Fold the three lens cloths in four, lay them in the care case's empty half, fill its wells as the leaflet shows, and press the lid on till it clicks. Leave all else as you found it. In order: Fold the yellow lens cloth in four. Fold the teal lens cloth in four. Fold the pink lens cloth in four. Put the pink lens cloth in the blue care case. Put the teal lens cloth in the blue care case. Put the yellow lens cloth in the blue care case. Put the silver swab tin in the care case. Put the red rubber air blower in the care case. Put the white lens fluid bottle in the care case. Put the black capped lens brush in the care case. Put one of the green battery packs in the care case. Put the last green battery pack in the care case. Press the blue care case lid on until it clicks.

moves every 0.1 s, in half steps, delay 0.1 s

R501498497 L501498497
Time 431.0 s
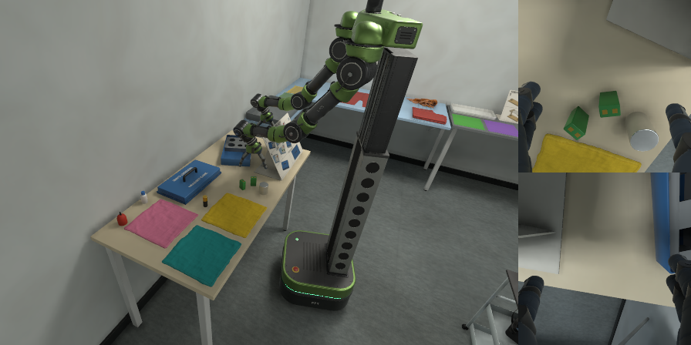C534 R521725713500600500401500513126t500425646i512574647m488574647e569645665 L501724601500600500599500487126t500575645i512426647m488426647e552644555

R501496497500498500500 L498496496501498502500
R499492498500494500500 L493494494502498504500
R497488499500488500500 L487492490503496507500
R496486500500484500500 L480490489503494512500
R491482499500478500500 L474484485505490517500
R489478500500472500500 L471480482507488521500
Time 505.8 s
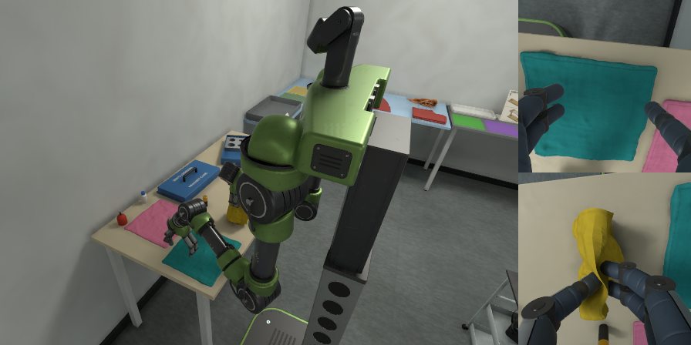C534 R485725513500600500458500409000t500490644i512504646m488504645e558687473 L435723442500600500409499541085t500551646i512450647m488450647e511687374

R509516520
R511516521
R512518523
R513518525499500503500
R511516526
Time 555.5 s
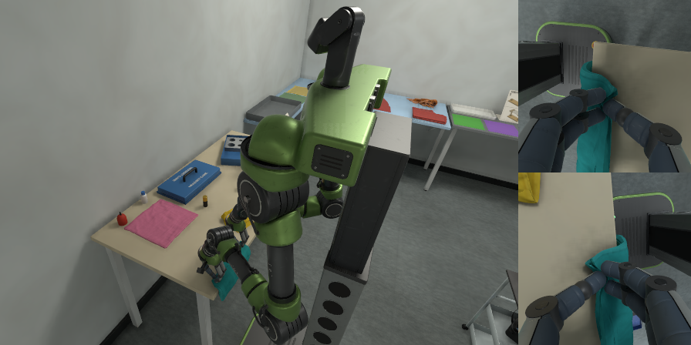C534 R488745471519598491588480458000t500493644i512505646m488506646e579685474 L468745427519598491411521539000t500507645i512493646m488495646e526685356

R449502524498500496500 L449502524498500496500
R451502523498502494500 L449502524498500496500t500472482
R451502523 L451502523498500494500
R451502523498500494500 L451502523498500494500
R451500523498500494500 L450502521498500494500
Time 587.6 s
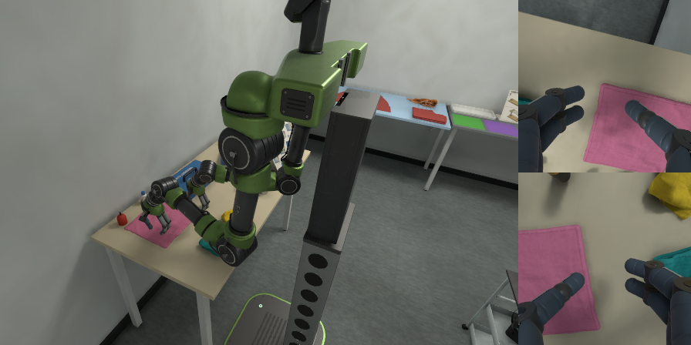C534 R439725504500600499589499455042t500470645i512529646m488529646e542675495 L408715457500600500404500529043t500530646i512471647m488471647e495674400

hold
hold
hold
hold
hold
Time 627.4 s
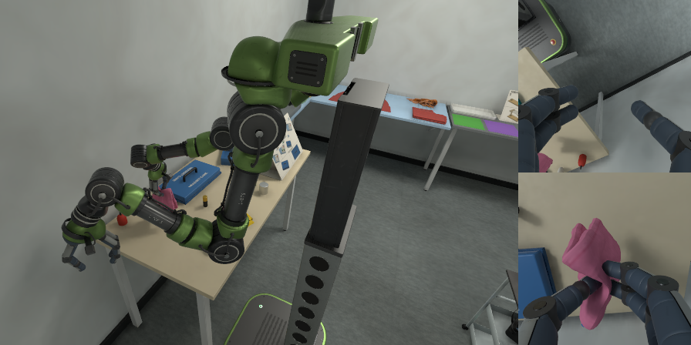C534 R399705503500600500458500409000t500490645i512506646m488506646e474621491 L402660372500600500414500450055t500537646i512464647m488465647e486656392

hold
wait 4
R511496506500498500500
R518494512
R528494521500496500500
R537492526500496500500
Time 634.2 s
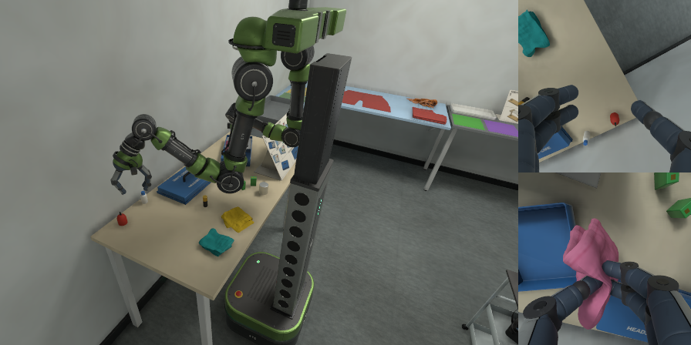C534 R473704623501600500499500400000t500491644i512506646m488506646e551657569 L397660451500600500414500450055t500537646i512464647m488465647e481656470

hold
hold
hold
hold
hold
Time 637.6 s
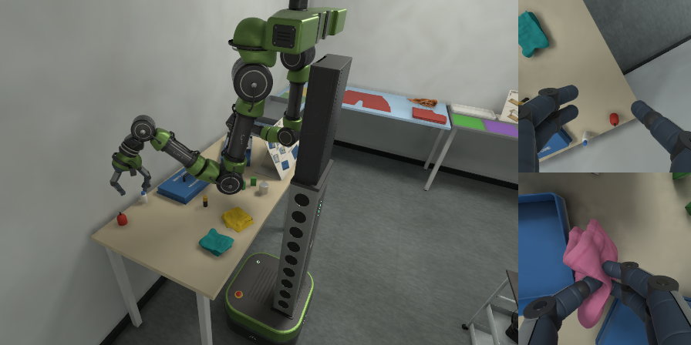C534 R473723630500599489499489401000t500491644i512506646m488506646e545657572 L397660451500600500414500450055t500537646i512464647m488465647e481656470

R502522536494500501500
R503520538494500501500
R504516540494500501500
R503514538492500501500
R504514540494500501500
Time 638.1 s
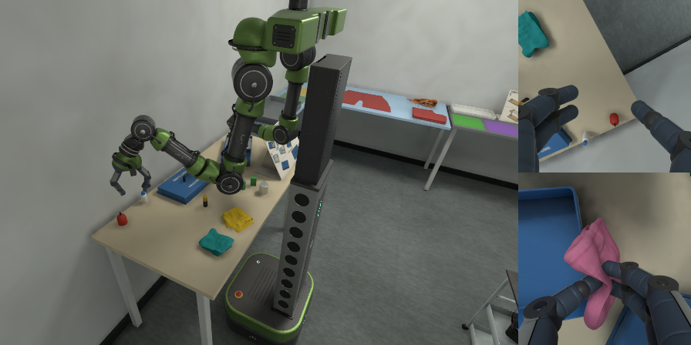C534 R473727638500599483499483401000t500491644i512506646m488506646e539657576 L397660451500600500414500450055t500537646i512464647m488465647e481656470

R502514540494500501500
R502514540493500499500
R501512539494500501500
R501512539494500501500
R503514538494500501500
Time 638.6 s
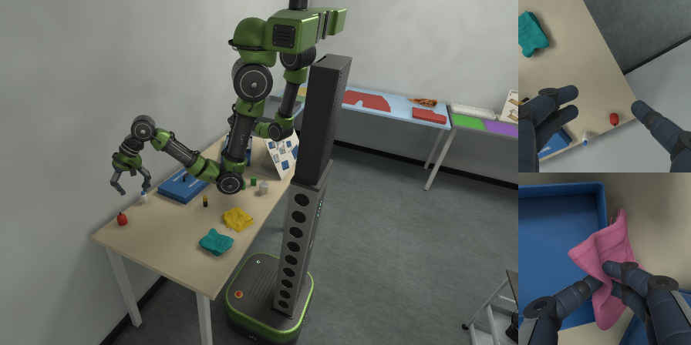C534 R473731647500597477499477403000t500491644i512506646m488506646e534656582 L397660451500600500414500450055t500537646i512464647m488465647e481656470

R502514540494500501500
R504514540494500501500
R501514539494500501500
R503516538494500501500
R503518538494500501500
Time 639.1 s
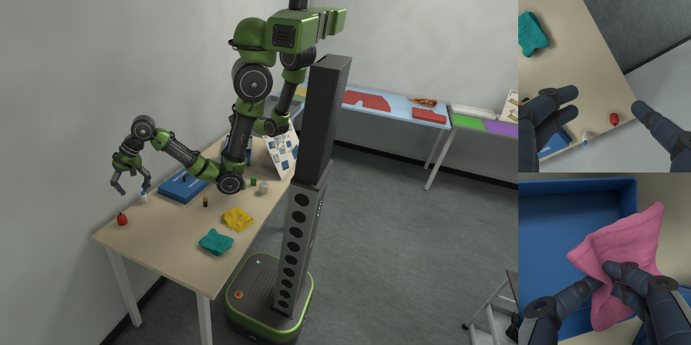C534 R473734655500596473499473404000t500491644i512506646m488506647e528654590 L397660451500600500414500450055t500537646i512464647m488465647e481656470

R503518538494500501500
R502518536496500500500
R502518536496500500500
R502518536
R502520534498500501500
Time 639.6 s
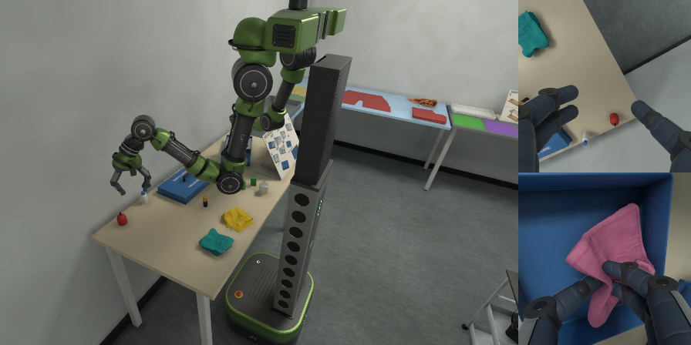C534 R473739663500595469499469405000t500491644i512506646m488506647e523651600 L397660451500600500414500450055t500537646i512464647m488465647e481656470

R503520532498500501500
R502518530
R501516528
R500514522
R503510516500500500500
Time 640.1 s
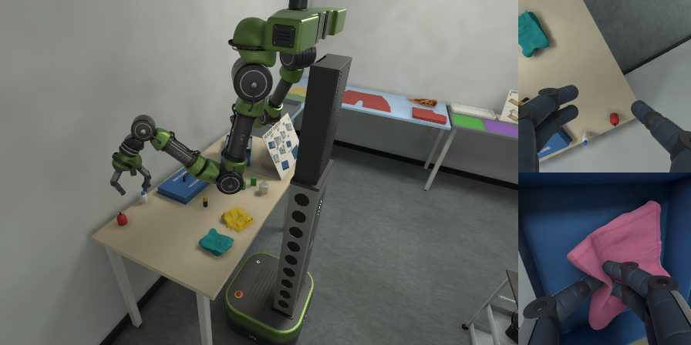C534 R473743670499595468499468405000t500491644i512506646m488506647e519647608 L397660451500600500414500450055t500537646i512464647m488465647e481656470

R503506512
R502504506
hold
hold
hold
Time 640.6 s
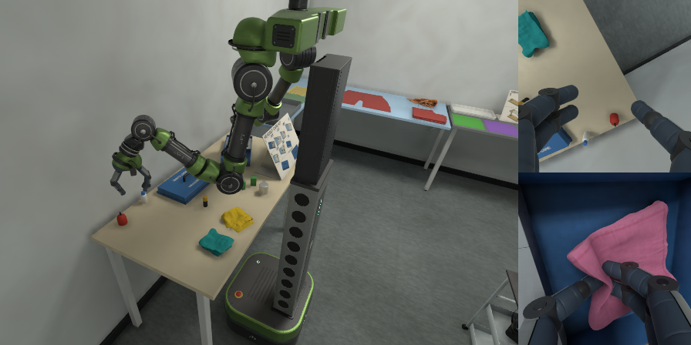C534 R473744671499595468499468405000t500491644i512506646m488506647e517645610 L397660451500600500414500450055t500537646i512464647m488465647e481656470

Rt500527484i500479489m500477487
R502496499502500499500t500517490i500489493m500487492
R502496499506498499500t500496498i500508499m500507498
R501494497509498501500t500481501i500521501m500521500
R502494495511500500500t500477502i500523502m500523501
R501492497513500501500
R501492497513500501500t500493501i500507500m500507500
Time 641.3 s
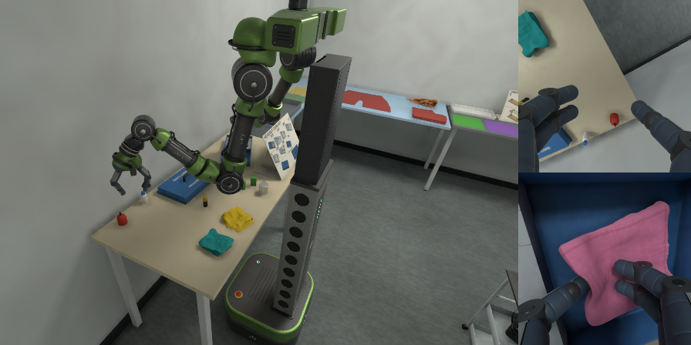C534 R473744671500596473499473404035t500473645i512525647m488525646e519648606 L397660451500600500414500450055t500537646i512464647m488465647e481656470

R500490500515500500500
R501490502515500500500t500501500
R502490506515500500500
R502490510515500500500
R501488513513500501500
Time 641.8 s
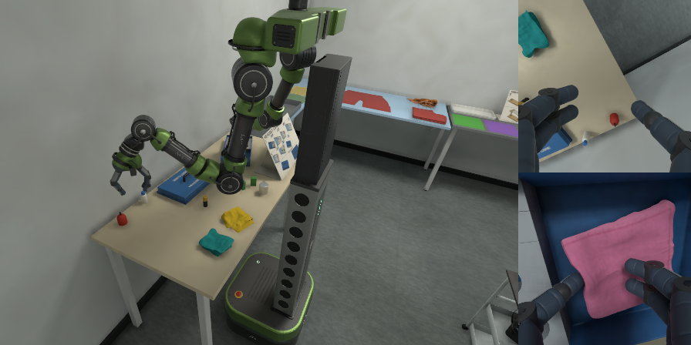C534 R473742672500599484499484401042t500470645i512529646m488529646e522651601 L397660451500600500414500450055t500537646i512464647m488465647e481656470

R501488513513500499500
R502490514511500500500
R502490514508500499500
R502490514507500501500
R501488513509500501500
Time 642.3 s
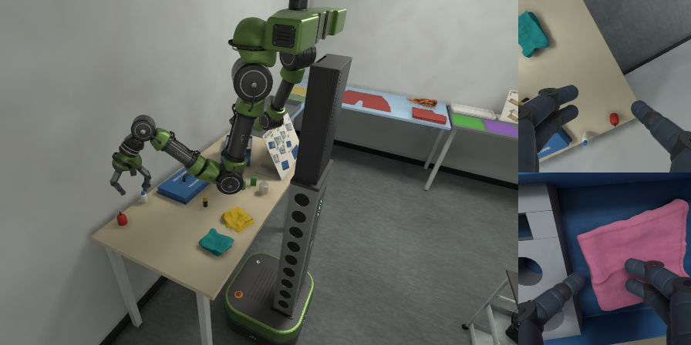C534 R473740676500600492499492400042t500470645i512529646m488529646e523651600 L397660451500600500414500450055t500537646i512464647m488465647e481656470

R503486512
R502484510506500499500
R501482508506500499500
R502484506506500499500
R502484504504500500500
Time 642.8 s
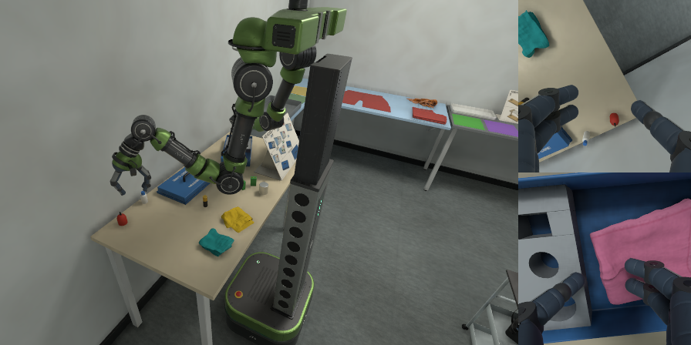C534 R473737679500600497499497400042t500470645i512529646m488529646e523652598 L397660451500600500414500450055t500537646i512464647m488465647e481656470

R503486501504500500500
R501488502
R503490501
R503490501
R501488497
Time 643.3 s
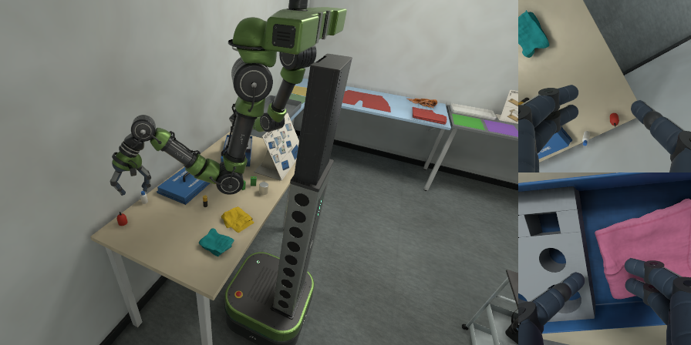C534 R473734679500600499499499400042t500470645i512529646m488529646e524652597 L397660451500600500414500450055t500537646i512464647m488465647e481656470

R501482493
R502472488
R501464482
R502456475
R502450469
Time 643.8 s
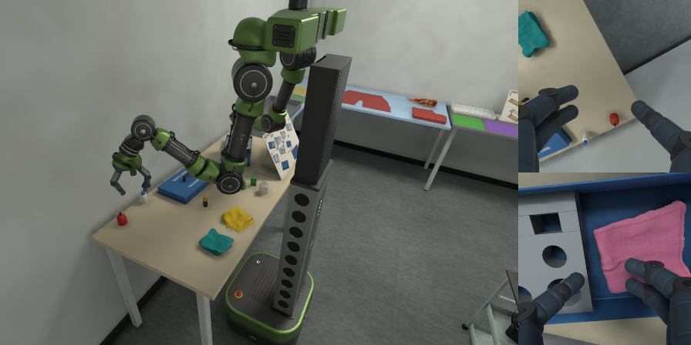C534 R473729677500600500499500400042t500470645i512529646m488529646e526653594 L397660451500600500414500450055t500537646i512464647m488465647e481656470

R501446462
R500448459
R500452454500500500500
R501456452
R502464454
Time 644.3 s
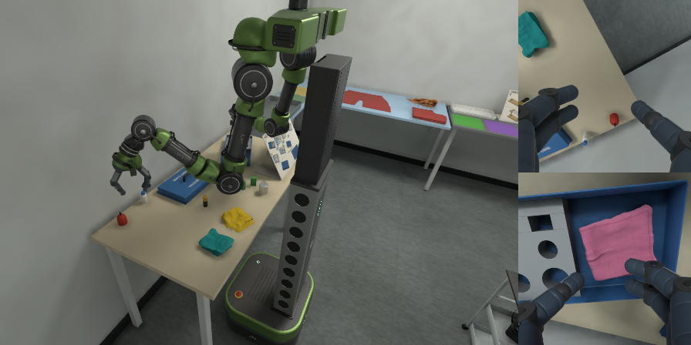C534 R473718669500600500499500400042t500470645i512529646m488529646e531656586 L397660451500600500414500450055t500537646i512464647m488465647e481656470

R502470458
R501478467
R502484475
R503492486
R501496493
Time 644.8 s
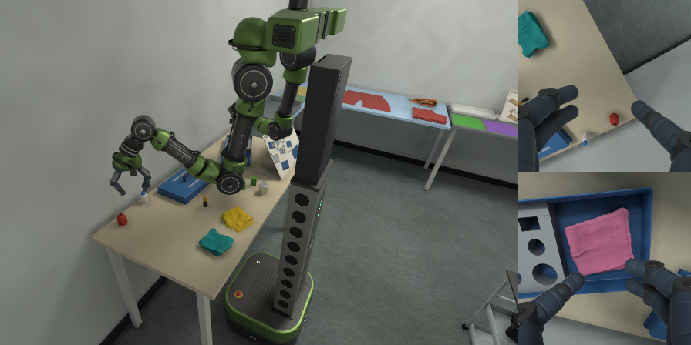C534 R473713661500600500499500400042t500470645i512529646m488529646e534656582 L397660451500600500414500450055t500537646i512464647m488465647e481656470

hold
hold
hold
R500496489 L501498491500498500500
R501494476500498500500 L499498483
R499492457500496500500 L497500473500496500500
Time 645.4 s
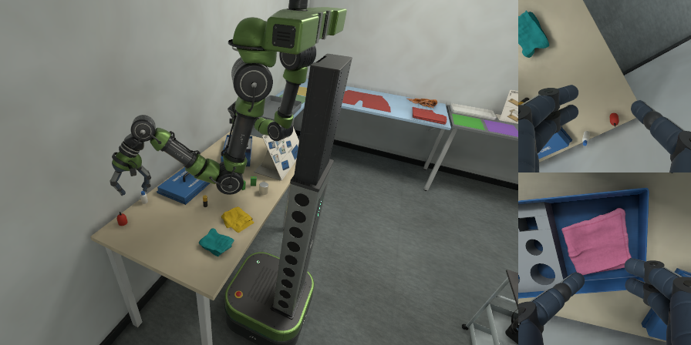C534 R473712660500600500499500400042t500470645i512529646m488529646e535657581 L397660450500600500414500449055t500537646i512464647m488465647e480656470

R497492442500494500500 L495500463500494500500
R495488426500492500500 L493500453500492500500
R493486412500490500500 L493500442500490500500
R492486399500490500500 L492500436500488500500
R491486393500488500500 L492498430500486500500
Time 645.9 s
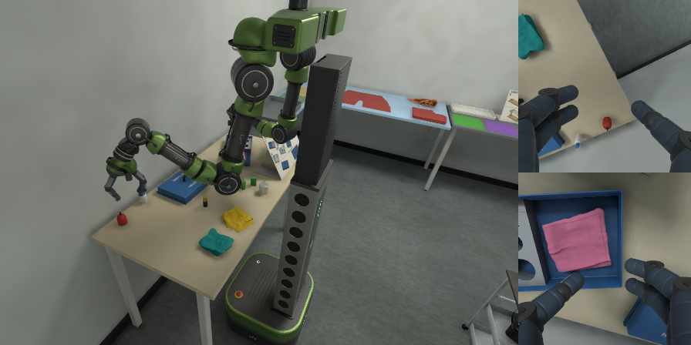C534 R471710645500600500505500400042t500470645i512529646m488529646e542657574 L395660441500600500417500445055t500537646i512464647m488465647e477655467

R493488388500486500500 L493498427500486500500
R493490386498486501500 L493498427498486501500
R493492386498486501500 L495498428498486501500
R491494387498484501500 L497500427498486501500
R491498387498482501500 L500498428500488500500
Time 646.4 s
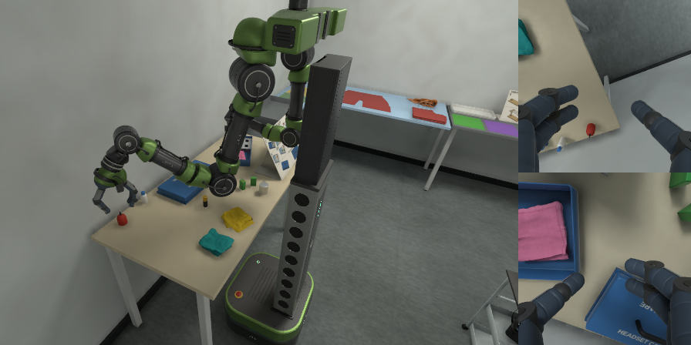C534 R469708620500600501515501401042t500470645i512529646m488529646e552657569 L393660425500600500423500436055t500537646i512464647m488465647e472653462

R493500386498482501500 L502500428500488500500
R493500388498482501500 L502498428498488501500
R493502386498480501500 L502498428498486501500
R492502388498478501500 L502498428498486501500
R491502387497476499500 L504498429500486500500
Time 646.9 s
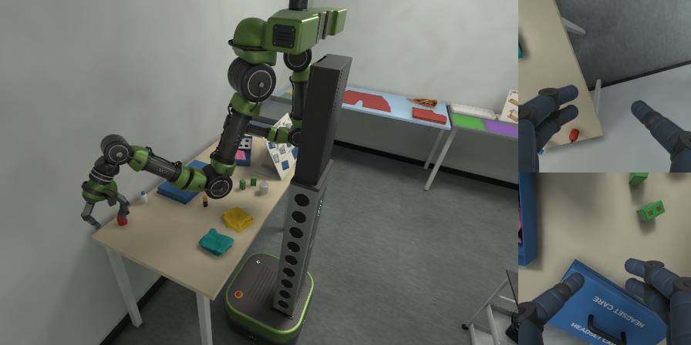C534 R467708595500600501529501404042t500470645i512529646m488529646e558656572 L392660409500600500430500429055t500537646i512464647m488465647e468651456

R493502386497476499500 L506498428500486500500
R493504386498476501500 L508498427500486500500
R493504386498476501500 L509498429498486501500
R492504388498474501500 L511498428498486501500
R491504387497474499500 L513496429498486501500
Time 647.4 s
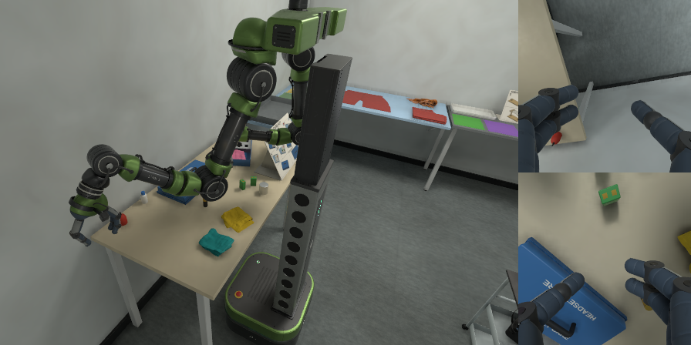C534 R465709570500600501546501411042t500470645i512529646m488529646e556657576 L393661393500600500438501422055t500537646i512464647m488465647e465648449

R493506386497474499500 L515496428498488501500
R493506386497476499500 L516498430500488500500
R493506388498476501500 L518498429500486500500
R493506388498476501500 L520498430500486500500
R493508388498476501500 L522496430498486501500
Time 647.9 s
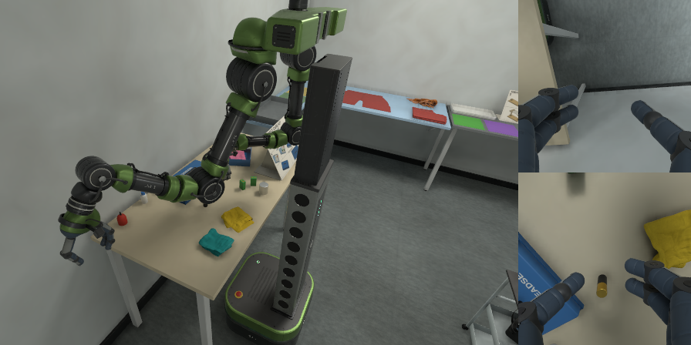C534 R462710545500600501562501421042t500470645i512529646m488529646e547657575 L396661377500600501446501416055t500537646i512464647m488465647e463645441

R493510388497476499500 L525498431498488501500
R493514388497476497500 L525496431498488501500
R494518389497476497500 L526498433500488500500
R494522389497476497500 L527496432500486500500
R495526391497476497500 L528498434500488500500
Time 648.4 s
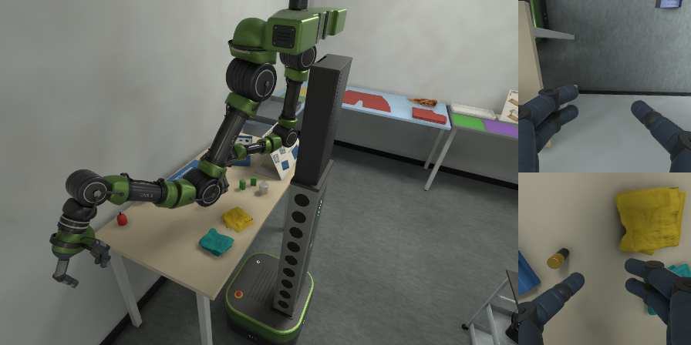C534 R460713520501600500575499434042t500470645i512529646m488529646e536657566 L400661361500600500454501411055t500537646i512464647m488465647e462641433

R495528391496476495500 L531498435498488501500
R495528398496476495500 L531498439498488501500
R496526404496478495500 L530496442498488501500
R497524416497482497500 L528498449500490500500
R498520429497484497500 L523496458500492500500
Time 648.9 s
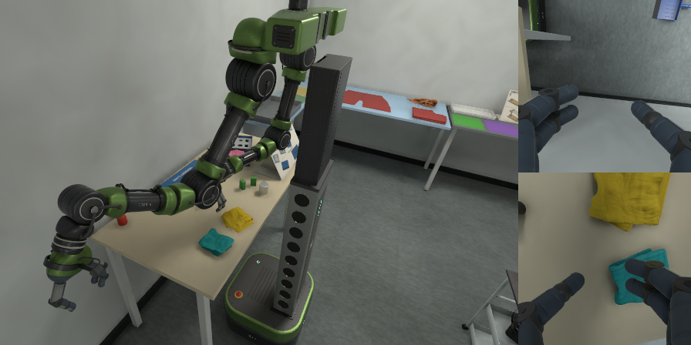C534 R459720497505600498585495448042t500470645i512529646m488529646e527654553 L406661347500600500463500407055t500537646i512464647m488465647e462637426

R499516446497488499500 L520498470500494500500
R501512461497490499500 L515498478498496501500
R502506480 L510496487
L507496495
hold
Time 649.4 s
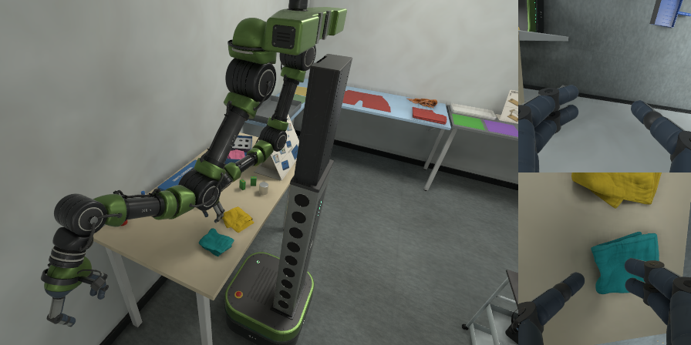C534 R458723487506600498589493455042t500470645i512529646m488529646e524652547 L409661341500600500466500406055t500537646i512464647m488465647e463636424

hold
hold
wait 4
R501502502t500498500i500501500m500501500
R499506498497500499500
R500508496t500499500
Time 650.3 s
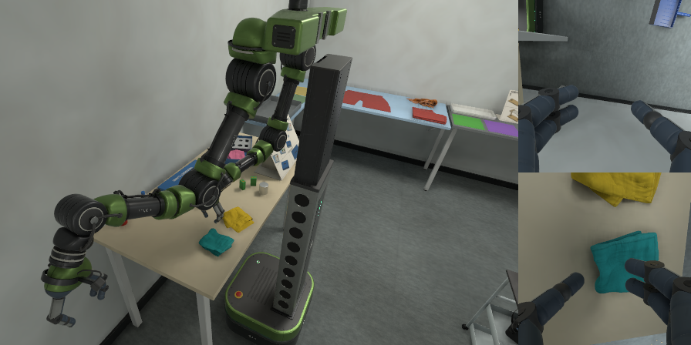C534 R458724487507600497589493455044t500468645i512530646m488530646e524652547 L409660341500600500466500406055t500537646i512464647m488465647e463636424

R499510494i500501500m500501500
R499510494
R499510494499500498500
R500510496
R500510496
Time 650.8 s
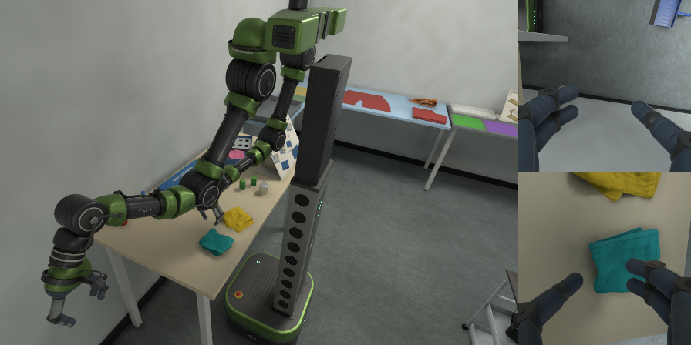C534 R458726485508600496589491455045t500468645i512530646m488530646e522651546 L409660341500600500466500406055t500537646i512464647m488465647e463636424

R500512496
R500512496
R500512496499500498500
R500510496
R500510496
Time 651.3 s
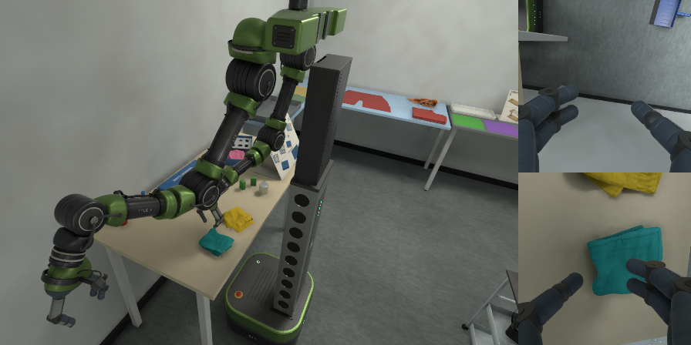C534 R457729484509600496589490455045t500468645i512530646m488530646e521650544 L409660341500600500466500406055t500537646i512464647m488465647e463636424

R500510496
R500512496497500499500
R500512496
R500512496
R502512495
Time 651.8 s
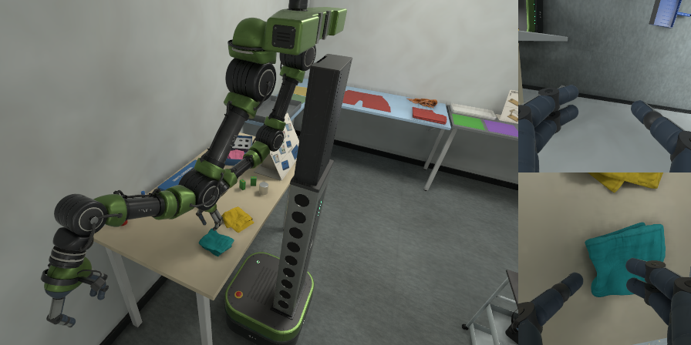C534 R457732483509599495589489455045t500468645i512530646m488530646e519649542 L409660341500600500466500406055t500537646i512464647m488465647e463636424

R502512495
R500512496499500498500
R501510497
R501512497
R501512497
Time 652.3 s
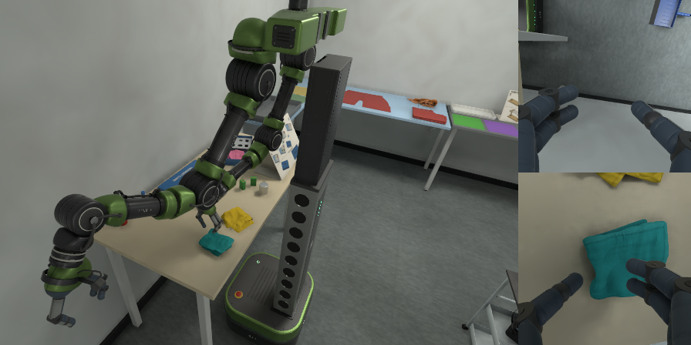C534 R456735482511599495589488455045t500468645i512530646m488530646e518648540 L409660341500600500466500406055t500537646i512464647m488465647e463636424

R501512497
R501512497
R503512497
R503512497499500498500
R501512497
